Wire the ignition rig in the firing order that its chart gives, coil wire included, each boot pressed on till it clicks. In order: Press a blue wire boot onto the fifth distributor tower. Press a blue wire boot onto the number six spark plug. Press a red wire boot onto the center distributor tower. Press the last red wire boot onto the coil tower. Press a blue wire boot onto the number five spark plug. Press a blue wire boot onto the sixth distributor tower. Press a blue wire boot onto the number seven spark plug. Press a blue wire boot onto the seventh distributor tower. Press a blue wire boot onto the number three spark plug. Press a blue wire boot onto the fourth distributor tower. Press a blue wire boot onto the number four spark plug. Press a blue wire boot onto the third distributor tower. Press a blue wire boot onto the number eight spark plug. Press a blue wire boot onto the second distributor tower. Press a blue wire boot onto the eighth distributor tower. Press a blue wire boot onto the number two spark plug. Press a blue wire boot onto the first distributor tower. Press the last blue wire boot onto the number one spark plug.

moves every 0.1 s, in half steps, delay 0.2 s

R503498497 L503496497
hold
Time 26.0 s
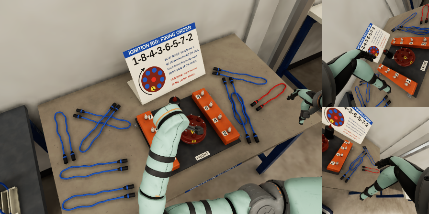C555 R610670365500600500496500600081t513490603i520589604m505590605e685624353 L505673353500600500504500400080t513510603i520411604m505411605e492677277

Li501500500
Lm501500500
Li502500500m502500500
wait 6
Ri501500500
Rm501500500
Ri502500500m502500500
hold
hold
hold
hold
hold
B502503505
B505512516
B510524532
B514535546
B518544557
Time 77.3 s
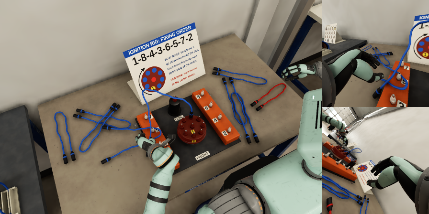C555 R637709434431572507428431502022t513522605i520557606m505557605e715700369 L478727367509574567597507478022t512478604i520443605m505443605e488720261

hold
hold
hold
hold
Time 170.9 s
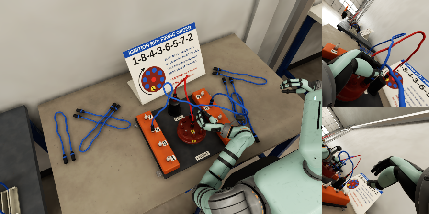C555 R626703413414548514452413502022t512522604i520557605m505557605e722694355 L537719393455500589589499545002t513470606i521455606m506456607e535744312

L498522501
L500520503
L501522502
hold
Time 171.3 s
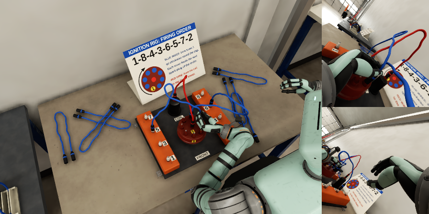C555 R626703413414548514452413502022t512522604i520557605m505557605e722694355 L537721393455499589589499545002t514470606i522455606m506455607e534744311

L500520503
hold
hold
L498508501t502463479m497521488
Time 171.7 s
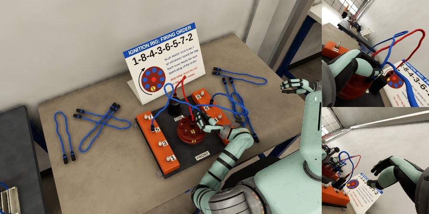C555 R626703412414548514452412502022t512522604i520557605m505557605e722694355 L537722393455498589589499545002t516468606i522453607m507454607e534744311

L497500503t500471486i494517493m497517490
L498502501t498491495i497504497m499503496
L498504501t497508499i499491500m500490498
Lt496511499i499490499m500489498
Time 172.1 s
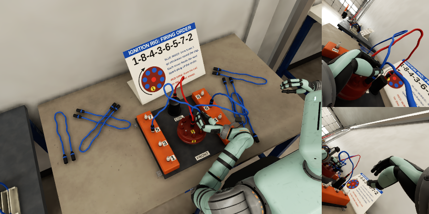C555 R626704413414548514452413502022t512522604i520557605m505557605e722694355 L537721393455500589589499545002t516468605i522453607m506454607e535744311

Lt494512499i498489498m500489498
Lt497507500i499495499m499493500
Lt499502500i499499500m499493500
Lt500499500
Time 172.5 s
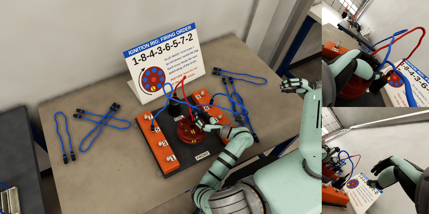C555 R626704413414548514452413503022t512522604i520557605m505557605e722694355 L537722394455501589589499545021t512478604i520443605m506446604e535744311

L496498493i500501500m499494501
L503492482t501499500e501502492
L509484467501502502500m499494502
L511478460502506509500
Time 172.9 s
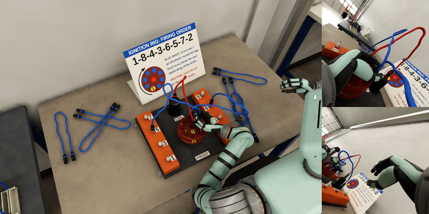C555 R626704413414548514452413502022t512522604i520557605m505557605e722694355 L537722393455501589589499545022t512478604i520443605m505444604e535745310

L506474461501508520500m500501500
L493470470502512527500m501504500
L477468482503516531500
L464468488503516531500
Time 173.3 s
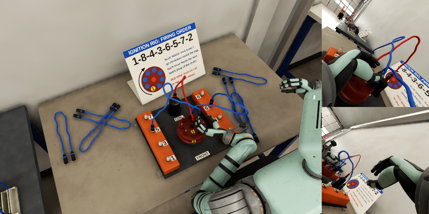C555 R626703413414548514452413502022t512522604i520557605m505557605e722694355 L539716384462495592592510539023t513478604i520443605m505441605e530746304

L457468492503516531500
L452468496503518531500
L449468498503518531500e384436498
L446466498502518530500
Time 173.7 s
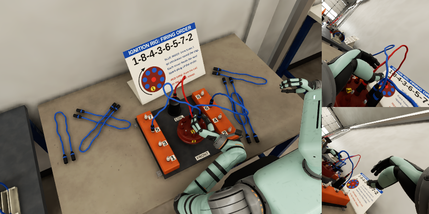C555 R626704413414548514452413502022t512522604i520557605m505557605e722694355 L532710383475487596591529528022t513478604i520443605m506443605e508739302

L442468499502520530500
L439470499500520528500
L439470499500520528500
L436472499500522528500
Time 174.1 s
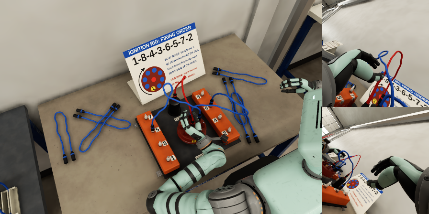C555 R626704413414548514452413502022t512522604i520557605m505557605e722694355 L520703384493482598585550515022t513478604i520443605m506443605e484719299

L435472497499522527500
L434472496496522527500
L431472495496522527500
L430474494495522525500
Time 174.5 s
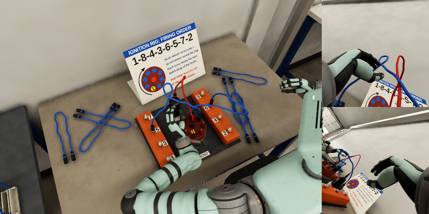C555 R626703413414548514452413502022t512522604i520557605m505557605e722694355 L507697384514484598574567501022t513478604i520443605m506443605e470694291

L428476492493522526500
L429476489492522525500
L427476488489522525500
L425478485488522526500
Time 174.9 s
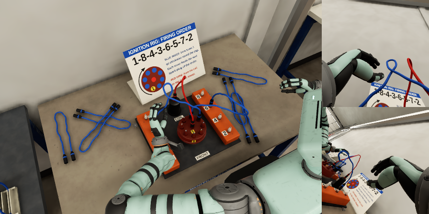C555 R626703413414548514452413502022t512522604i520557605m505557605e722694355 L492693383533493594558580486022t513478604i520443605m506443605e467675282

L425480482488522526500
L424480478487520524500
L424482475484516524500
L423484471482514525500e505470493
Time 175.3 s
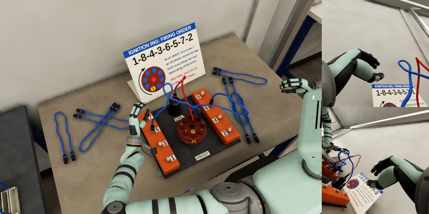C555 R626703413414548514452413502022t512522604i520557605m505557605e722694355 L476689379548510587537588470022t513478604i520443605m506443605e468665276

L423486468482514525500
L425486466482512525500
L428490464481508527500
L435496463481504527500
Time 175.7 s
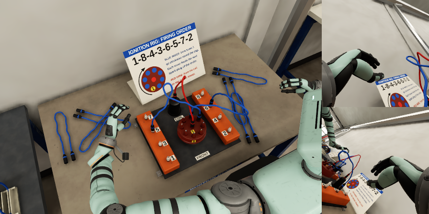C555 R626703413414548514451413502022t512522604i520557605m505557605e722694355 L458687373554531579515588455022t513478604i520443605m506443605e469661275

L442500465482502525500
L453508469485502523500
L465516474487500522500
L479520484489498517500
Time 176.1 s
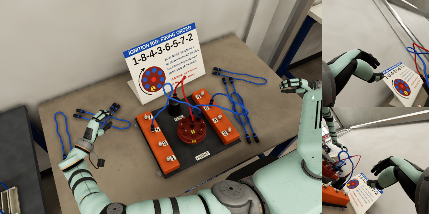C555 R626703413414548514451413502022t512522604i520557605m505557605e722694355 L443689364547553570495581442022t513478604i520443605m506443605e469660276

L491520492493498514500
L499512496
hold
hold
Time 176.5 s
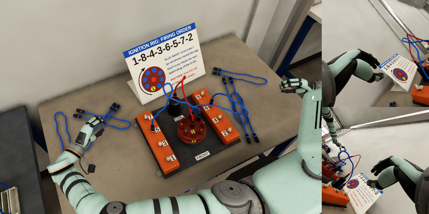C555 R626703413414548514451413502022t512522604i520557605m505557605e722694355 L439693362541561567488577437022t513478604i520443605m506443605e469660276

L502496499
hold
R504498499 B500501500
R507498502 B500503500
R510498502 B500505500
R511496504 B500506500
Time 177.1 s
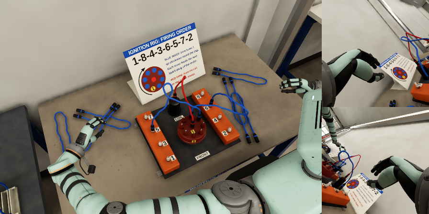C555 R626704413414548514452413502022t512522604i520557605m505557605e722694355 L439693362541562567488577437022t513478604i520443605m506443605e468660276

R514496504 B500508500
R518498506 B500510500
R522498508 B500511500
R523498509 B500512500
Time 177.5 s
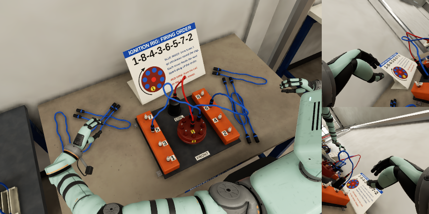C555 R626703413414548514452413502022t512522604i520557605m505557605e719693352 L436693360541562567488577437022t513478604i520443605m506443605e465660274

R525496511 B500514500
R526496512 B500515500
R527498511 B500515500
R527498511 B500516500
